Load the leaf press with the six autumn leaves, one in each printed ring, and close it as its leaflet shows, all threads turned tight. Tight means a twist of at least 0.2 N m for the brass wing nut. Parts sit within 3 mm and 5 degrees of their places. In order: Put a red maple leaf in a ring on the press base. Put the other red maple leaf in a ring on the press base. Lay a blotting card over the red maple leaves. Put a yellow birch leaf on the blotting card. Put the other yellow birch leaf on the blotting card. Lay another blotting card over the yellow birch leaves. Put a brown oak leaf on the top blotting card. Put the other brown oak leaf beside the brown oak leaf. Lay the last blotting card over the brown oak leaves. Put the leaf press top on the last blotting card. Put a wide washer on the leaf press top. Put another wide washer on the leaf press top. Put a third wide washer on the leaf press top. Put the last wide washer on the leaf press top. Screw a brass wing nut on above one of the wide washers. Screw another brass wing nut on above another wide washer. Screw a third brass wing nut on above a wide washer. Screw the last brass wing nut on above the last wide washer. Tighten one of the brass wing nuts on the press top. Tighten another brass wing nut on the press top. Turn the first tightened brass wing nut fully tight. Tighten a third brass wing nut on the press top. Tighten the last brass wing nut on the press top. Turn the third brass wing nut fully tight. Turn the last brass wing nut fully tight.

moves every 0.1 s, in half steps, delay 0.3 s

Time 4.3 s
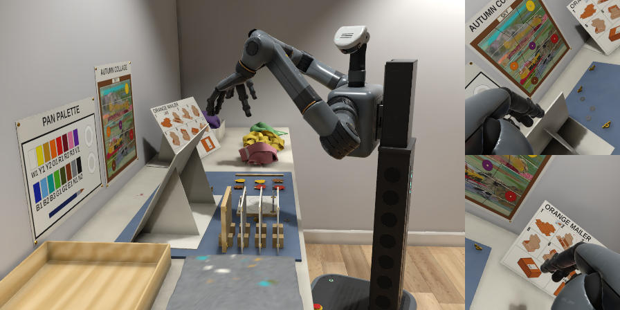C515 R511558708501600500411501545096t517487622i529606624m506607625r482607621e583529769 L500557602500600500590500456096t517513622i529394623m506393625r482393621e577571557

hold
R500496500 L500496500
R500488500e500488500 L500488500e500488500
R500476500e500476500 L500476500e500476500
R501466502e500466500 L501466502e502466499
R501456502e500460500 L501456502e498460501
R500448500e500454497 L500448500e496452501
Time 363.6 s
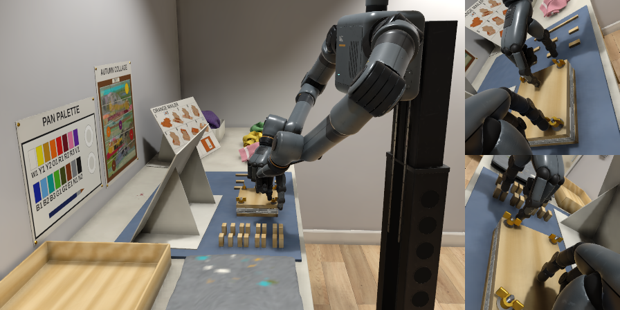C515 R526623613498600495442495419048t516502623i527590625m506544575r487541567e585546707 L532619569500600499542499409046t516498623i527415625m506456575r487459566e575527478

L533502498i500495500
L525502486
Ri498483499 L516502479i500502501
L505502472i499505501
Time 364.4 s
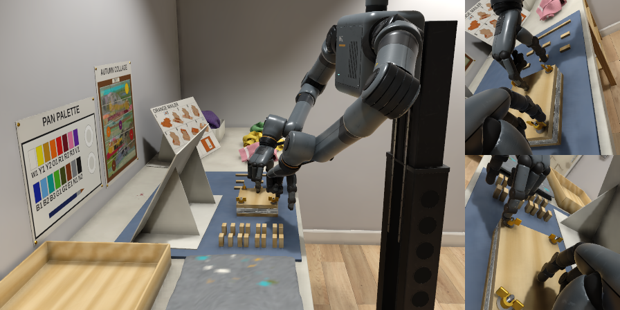C515 R526623613498600495442495419049t516502623i528591625m506544575r487541567e585546707 L539619566500600500542500409052t516498623i528402624m506456575r487459566e581526474

L467502504
L469500516
L480500525i500497499
L489500530
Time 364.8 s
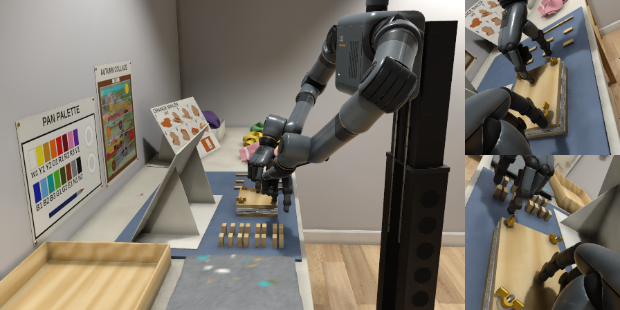C515 R526623613497600495442495419049t516502623i528590625m506544575r487541567e585546707 L534619564500600500541500409046t516498623i527414626m506456575r487459566e578524475

L502500530i501494499
L513500528i501492500
L522500523i501491500
Ri498484500 L529500515i501491499
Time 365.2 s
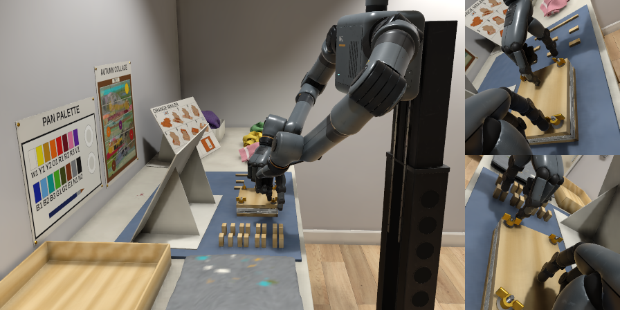C515 R526623613498600495442495419049t516502623i527590625m506544575r487541567e585546707 L531619568500600499542499409045t516498623i527416625m506456575r487459566e575527478

L532502504i501493499
L529502491
L521502482i500501500
L512502474i500504501
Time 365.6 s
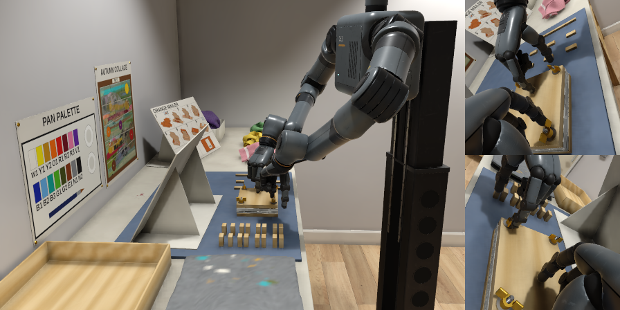C515 R526623613498600495442495418048t516502623i527590625m506544575r487541567e585546707 L535619571500600499542500409050t516498623i528406624m506456575r487459566e577530478

L499502472i499506501
L488502474i499508501
L477502480i499509501
L470502486i499509501
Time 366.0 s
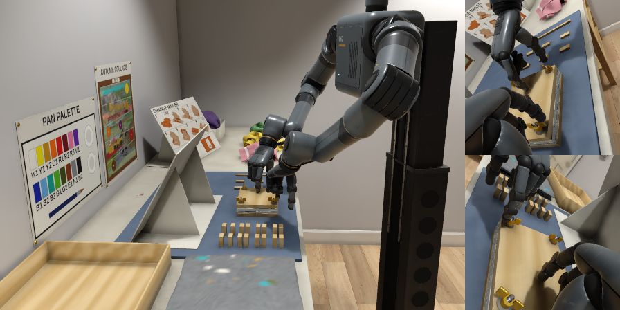C515 R526623613498600495442495419049t516502623i528591625m506544575r487541567e585546707 L539619567500600500542500409052t516498623i528402624m506456575r487459566e581527475

L466502497i499507501
L467500507
L474500519i500500501
L482500528i500497500
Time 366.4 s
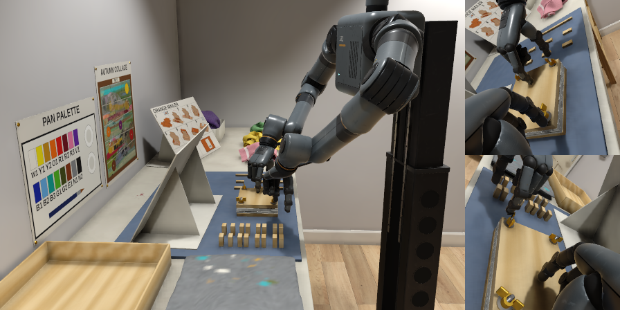C515 R526623613497600495442495419049t516502623i528591625m506544575r487541567e585546707 L535619564500600500541500409047t516498623i527412625m506456575r487459566e580525475

L496500532i500495500
L508502530i501493499
L519502526i501492499
L527500519i501491499e507510502
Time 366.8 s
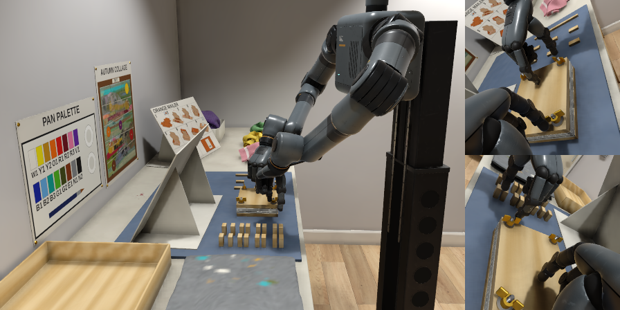C515 R526623613498600495442495419049t516502623i528590625m506544575r487541567e585546707 L531619567500600499542500409045t516498623i527416626m506456575r487459566e575526477

L532500510i501492499e512502495
L530502498e519500492
L524502485
L517502477i500502500
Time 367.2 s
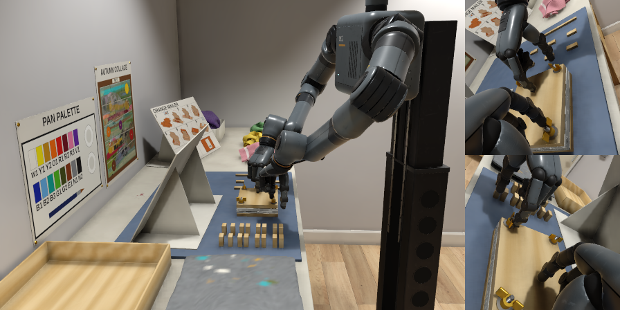C515 R526623613498600495442495418049t516502623i528590625m506544575r487541567e585546707 L535619571500600499542500409049t516498623i528408625m506456575r487459566e576529478

L505502472i499504501
L494502471i499506501
L482502476i499508501
L472502482i499510501
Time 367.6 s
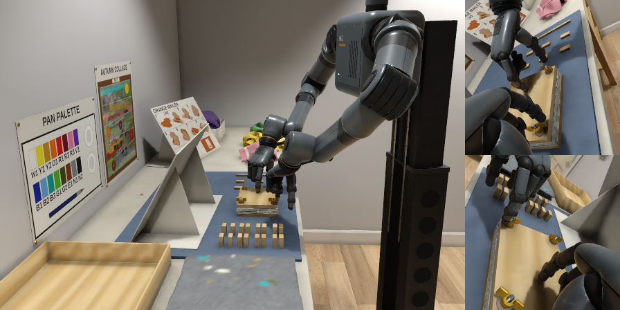C515 R526623613498600495442495419049t516502623i528591625m506544575r487541567e585546707 L539619567500600500542500409052t516498623i528402624m506456575r487459566e581527475

L467502492i499509501
L466500503
L470500515
L477500525i500498500
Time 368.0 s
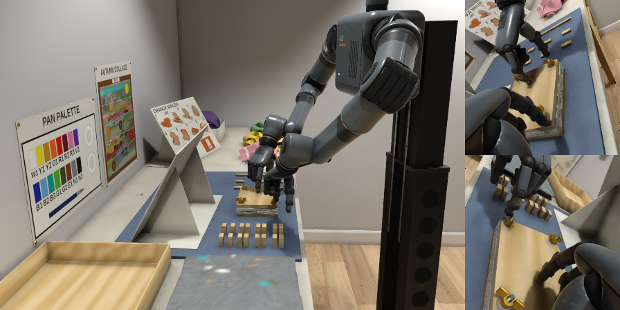C515 R526623613497600495442495419049t516502623i528591625m506544575r487541567e585546707 L535620563500600500541500409047t516498623i527412625m506456575r487459566e579524475

L490500532i500495500
L502500533i500494500
L513502528i501493500
L522502523i501492499
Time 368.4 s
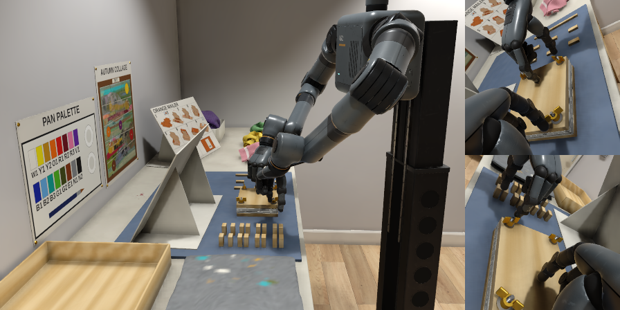C515 R526623613498600495442495419049t516502623i528590625m506544575r487541567e585546707 L531619566500600500542500409045t516498623i527417625m506456575r487459566e575525477

L527502514i501491499
L532502504i501492499
Ri498484501 L529500491
L523502481
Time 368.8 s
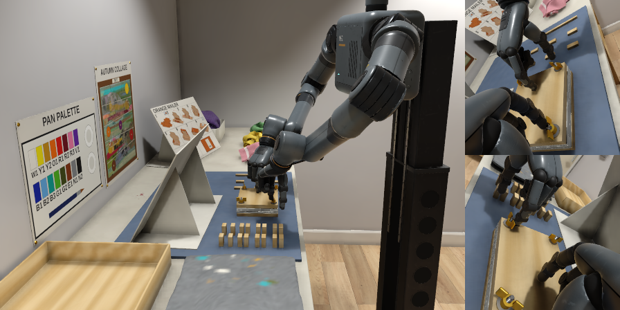C515 R526623613498600495442495418049t516502623i528590625m506544575r487541567e585546707 L534620571500600499542500409049t516498623i528409625m506456575r487459566e576529478

L510502475i500503501
L499502472i499506501
L488502474i499510501
L479502478i499512502
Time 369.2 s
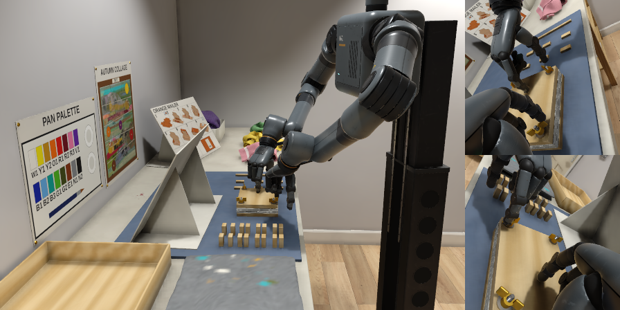C515 R526623613498600495442495419049t516502623i528591625m506544575r487541567e585546707 L539619568499600500542500409053t516498623i528400624m506456575r487459566e581528476

Ri498482500 L479502484i498514502
Li498515502
Ri498481499 Li498516501
Li498517501
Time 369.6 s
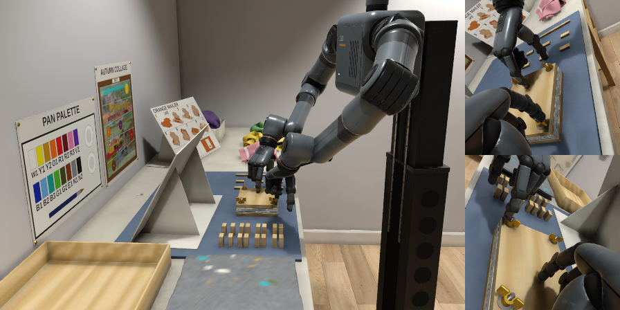C515 R526623614497600495442494419050t516502623i528592625m506544575r487541567e585546707 L538619566500600501540500408053t516498623i528401624m506456575r487459566e579525475

Ri498480499 Li498518501
Li498518501
Li498519501
Ri498480500 L488502486t501498498i499514500
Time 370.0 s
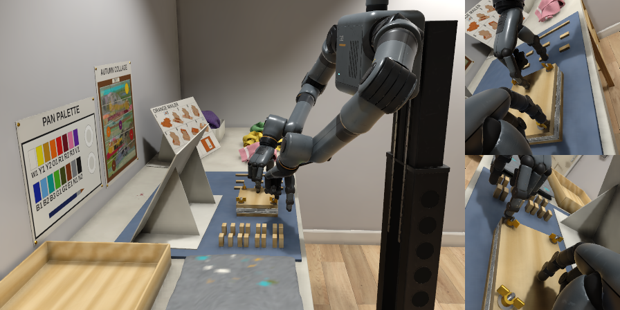C515 R526623613497600495442495419050t516502623i528592625m506544575r487541567e585546707 L538619566500600501540500408051t516498623i528404624m506456575r487459566e579525475

Ri498480500 L494492492t501494493i499514492
L499480498497494500500t501488485i499516487
L497472503497482500500t500489486i499514486
L499468508500468500500t500490491i500509492
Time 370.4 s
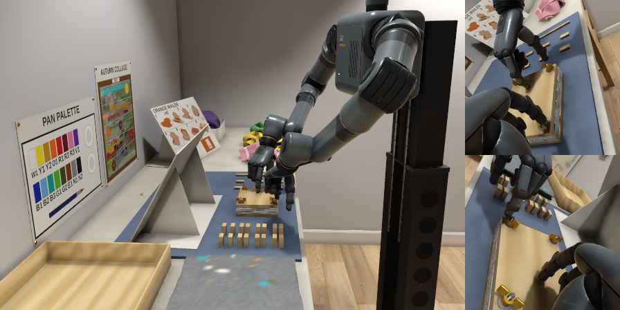C515 R526623613498600495442495419049t516502623i528590625m506544575r487541567e585546707 L538618566500600500540500408045t517495621i528409623m506456575r487459566e579525475

L498478513500454500500t500490497i499510497
Ri498484500 L496490517500442500500t500496499i500503499e547560509
Ri498484500 L493500519498434501500t500490497i499509496m500500498r500500498
Ri498485500 L493506519498432501500t500499500i500503500m500500501r500501500
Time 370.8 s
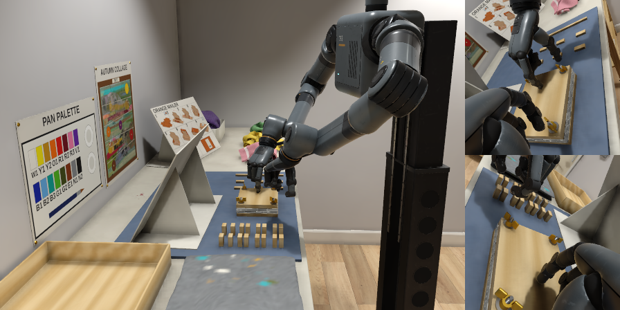C515 R526623613498600495442495418047t516502623i527588625m506544575r487541567e585546707 L538613566500600500555500416025t517483608i527425610m506456575r487459566e584526473

L494508518498432501500m500500501r500500501
L494510518498434501500t500502501m500500501r500500501
Ri499486500 L494512518498434501500t500494498i499507497m500500498r500500499e521574558
L494514518497434500500t500499500i500499500m500500499r500501500
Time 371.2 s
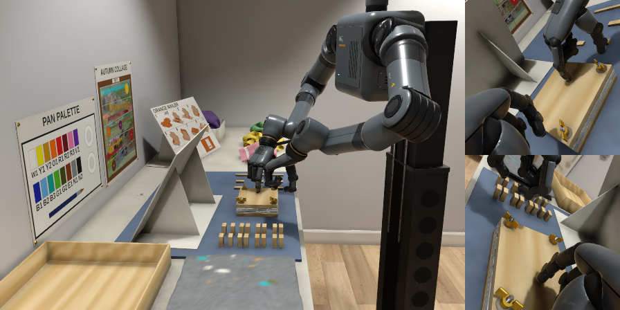C515 R526623613498600495442495419048t516502623i527589625m506544575r487541567e585546707 L536613570500600500590500457015t517476607i526433609m506456575r487460566e596545480

L496514520497436500500i500498500m500500501r500500501
L497514518497436500500m500500501r500500501
Ri499486500 L497516515497436500500
L496516514498438501500e508546577
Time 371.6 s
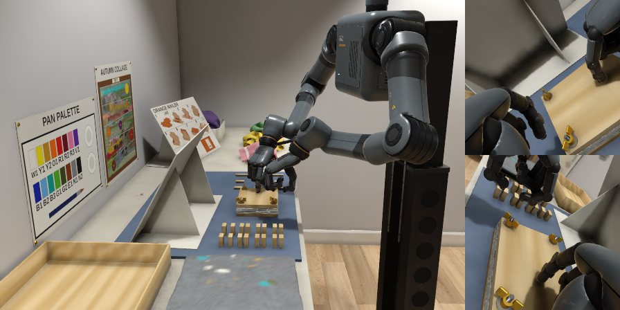C515 R526623613498600495442495419048t516502623i527589625m506544575r487541567e585546707 L535615573500600500600500504013t517474607i526433608m506456574r487460567e600560494

Ri499487500 L496514511500450500500
L497510508499466498500
Ri499487501 L498506504499482498500
hold
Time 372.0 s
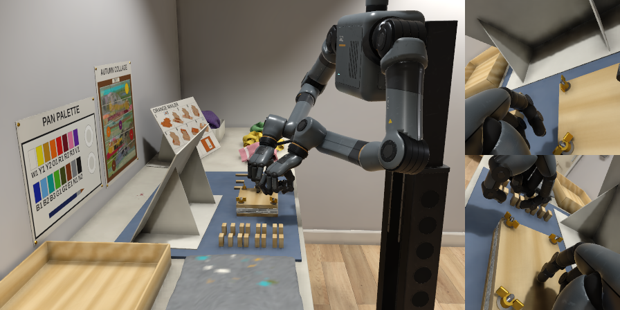C515 R526623613498600495442495419048t516502623i527590625m506544575r487541567e585546707 L535618576500600500589500546015t517476608i526432609m506456575r487460567e603570509

L498502501
hold
L495504504t500497500i500502500
L487512509500512500500t500492500i499508500
Ri499487500 L479522513500520500500t500496500i500502500
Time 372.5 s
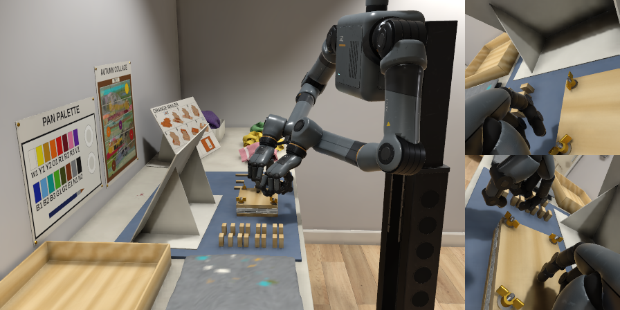C515 R526623613498600495442495419049t516502623i528590625m506544575r487541567e585546707 L535618576500600500585500553015t517476608i526432609m506456575r487460567e603571513

L482528510500516500500t501492497i500507497m500500498r500500498
L490530503t500500499i500503500m500500501r500500499
L496520501t499500500i500504501m500500501r500499500
L498508501500502500500t499505502i500503502m500500501r500500501
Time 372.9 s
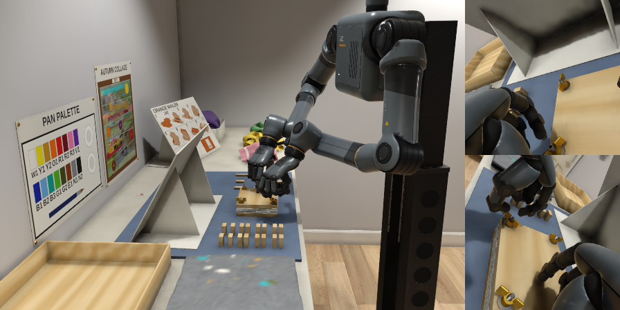C515 R526623613498600495442495419049t516502623i528590625m506544575r487541567e585546707 L532621578500600500589500545008t517470608i525436609m506456575r487460567e601571512

L498502501500516500500t500498500i500503499m500500499r500500499
L496500501500532500500t501495499i500504498m500500497r500500498e485480460
Ri499487500 L494500500500548500500t501494498i500504498r500500497
L493500498502558499500t501495498i500504498m500500497
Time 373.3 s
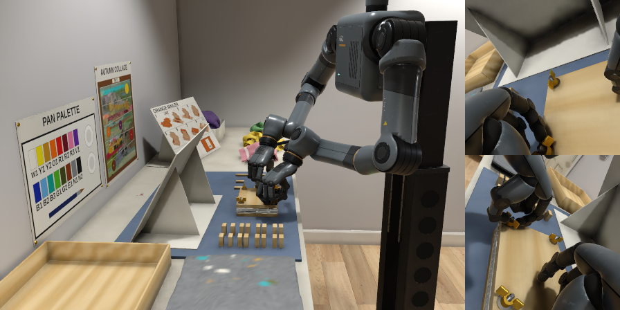C515 R526623613498600495442495419049t516502623i527590625m506544575r487541567e585546707 L532625578500600500590500544005t517470607i525441609m506456575r487459566e601571512

L492500499502564499500t500494498i499505498m500500497r500500497
L492500499502564499500m500500497e469452439
Ri499487501 L492500499502564499500t499492497i500506497m500500497r500499498
L490500501500566500500t499491496m500500497r500499498
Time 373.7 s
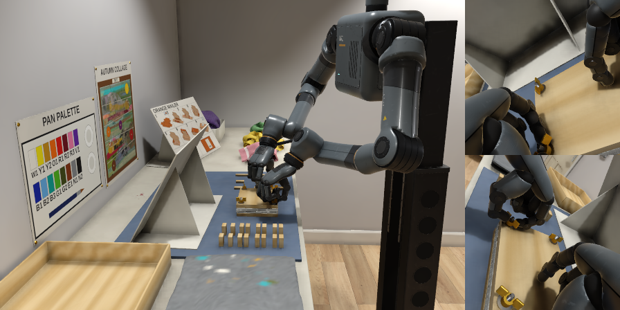C515 R526623613498600495442495419049t516502623i528590625m506544575r487541567e585546707 L532625578500600499599500512002t518468607i525443608m506456572r487460564e597565502

L490500501501566502500i500507496m500500497r500499497
L490500501503566500500m500500497e450442463
L488500502502566499500m500500497r500499497e438438471
L490498503502566499500t498492497i499507497m500499498e431434480
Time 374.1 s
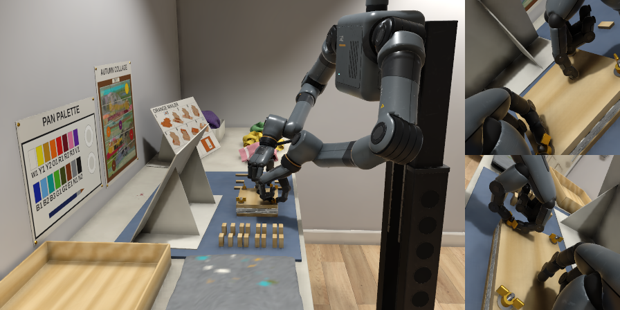C515 R526623613497600495442495419049t516502623i528591625m506544575r487541567e585546707 L531625578500600499591499460003t519469607i525443608m506456568r487459561e589553489

L491498505502566499500i500506497m500499498r500499498e423430490
L491496505502566499500e412422502
L492496506502566499500i500505497e401414516
L492496509502566499500t497493497i500505498e389402537
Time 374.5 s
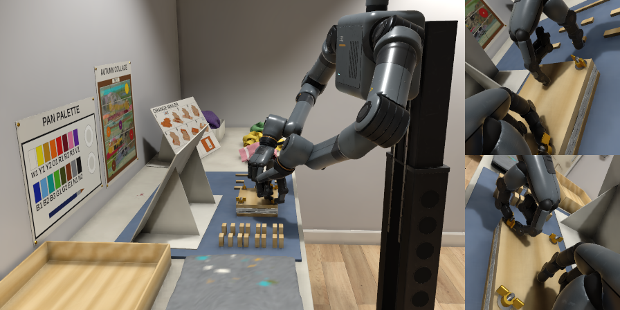C515 R526623613497600495442495419049t516502623i528590625m506544575r487541567e585546707 L531625579500600499563499422002t520468607i525443608m506456564r487458557e575540484

Ri499488500 L493496511502566499500i500504498e377388565
L492496512502568499500t496493497
L492496512500566500500
L492496512498566501500t495493497
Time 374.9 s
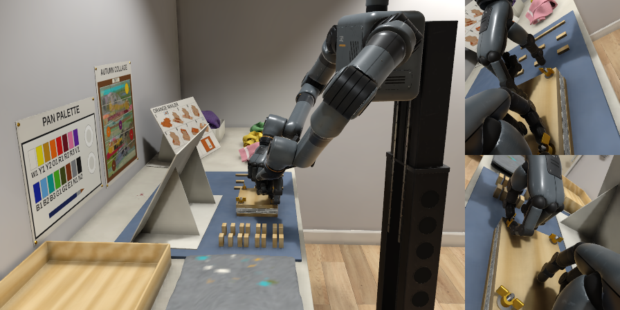C515 R526623613497600496442495419049t516502623i527590625m506544575r487541567e585546707 L531625579500600500520500402004t521469608i525443609m506455564r486457557e554521491

Ri499490501 L492496512498566501500t494492497e433418652
L492496512500564500500t494491497e464464609
L492496512499560498500i500505497e482494568
L493496511499558498500e489506552
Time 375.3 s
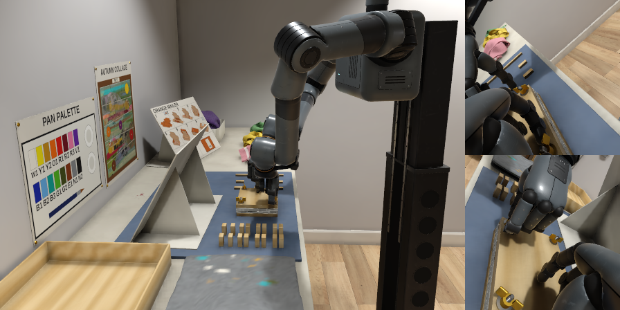C515 R526623613497600496442495419048t516502623i527590625m506544575r487541567e585546707 L532625579499600500474500403005t523471608i525443609m506455564r486457557e535500517

Re495504491 L493496511499552498500t492490496e492506546
L495496512499544498500t494491496e492506543
L493496511497530500500e495504531
L493496511e497500518
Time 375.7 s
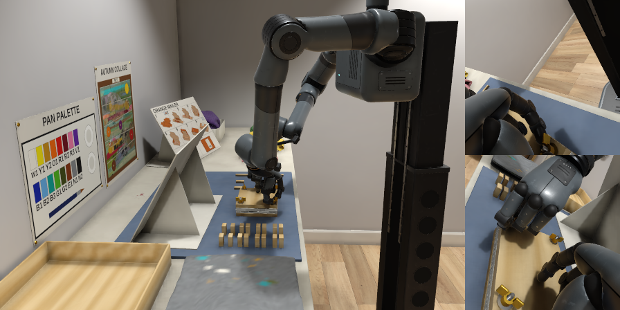C515 R526623613497600496442495419048t516502623i527590625m506544575r487541567e585546707 L532625579500600501438500422005t524470608i525442609m506455564r486457557e532501527

Le498498513
Ri499490500
Lt495491496
L492496509500490500500t495493497i500504497m500500502r500501501e501502489
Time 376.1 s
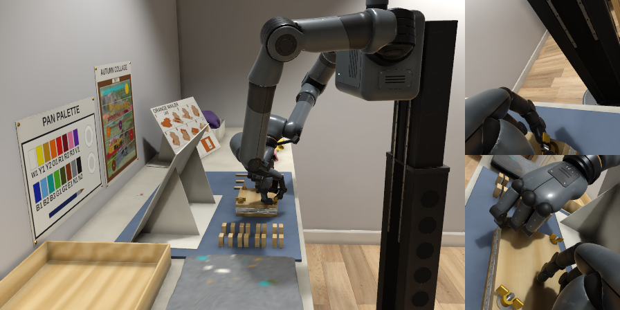C515 R526623613497600495442495419049t516502623i527590625m506544575r487541567e585546707 L532625579500600499426500433005t526470608i525442609m506455564r486457557e532501530

L494496508500474500500t494499499i500497499m500500506r500501505e508510457
L492496506500466500500t495505499i501491499m500501510r500502509e511514446
Ri499489501 L492496506499464498500t494507500i501490500m500501508e512512453
L490496506500472500500t494506499i501492500m500500505r500501505e510502468
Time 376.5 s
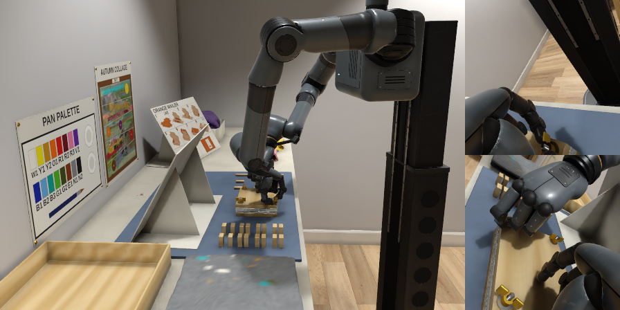C515 R526623614497600495442495419049t516502623i528591625m506544575r487541567e585546707 L531625579500600500429500430005t526470608i525442609m506455564r486457557e532501528

L491494505500482500500t493505499i500497500m500500502e504500483
L493494504500486500500t492503498r500500501
Ri499488501 L491492502498488501500t492502498m500500501r500500501
L490490501498488501500
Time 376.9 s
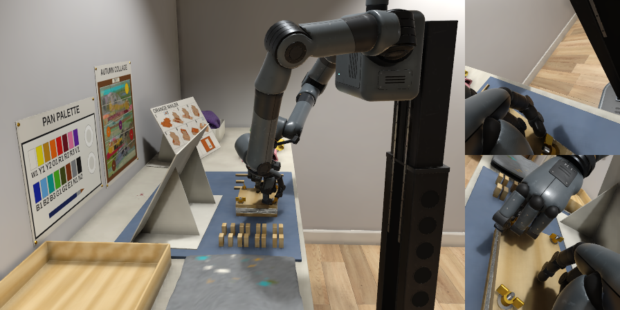C515 R526623614498600495442495419049t516502623i528591625m506544575r487541567e585546707 L532625580501600500449500414015t522476609i526432609m506456574r487460566e535504517

Ri499487501 L488488502498488501500t494499497
L490484503500484503500
Ri499486501 L491474502500480503500t497498497
L486450496498468501500
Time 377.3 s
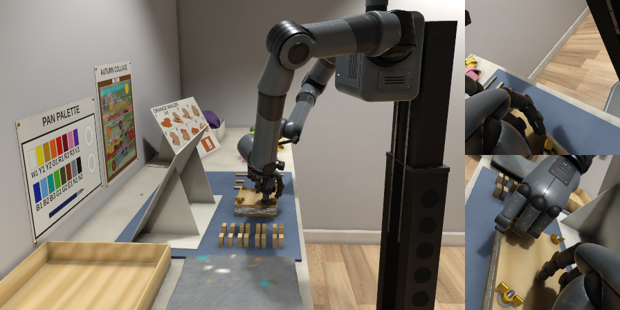C515 R526623614497600495442495419050t516502623i528592625m506544575r487541567e585546707 L532625579501600500457500410018t516478609i526432609m506456575r487460567e536504514

L478426487498456501500
L479422484498444501500t501498498
Ri499492500 L479436484500436500500t503499501
Ri499493500 L478444487500434500500t504500501
